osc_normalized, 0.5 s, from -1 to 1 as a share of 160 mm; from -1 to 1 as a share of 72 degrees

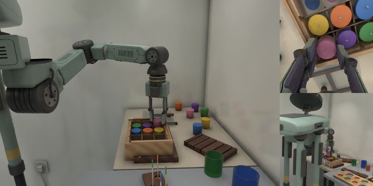R 648 -9 84, 0 0 -100, -72 69 0, 37. Base. Camera 301 -653 386, 37 89 -26, 92 -40 -4

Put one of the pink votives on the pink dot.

[0.004, -0.003, 0.006, -0.002, -0.002, -0.001, 0.15, 0.000, 0.000, 0.000]
